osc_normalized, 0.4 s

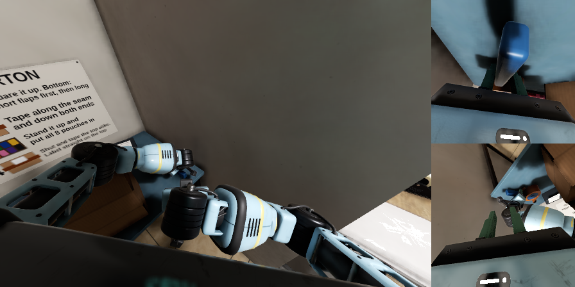R 325 140 230, 60 27 -75, -28 95 11, 30. L 553 323 22, 27 56 -78, -90 43 0, 30. Base. Head 9 41. Camera 95 13 650, 74 11 -66, 15 -99 0

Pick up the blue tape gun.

[0.000, 0.000, 0.000, 0.000, 0.000, 0.000, 0.45, -0.008, 0.008, -0.005, 0.017, -0.007, -0.025, 1.00, 0.000, 0.000, 0.000, 0.000, 0.000]
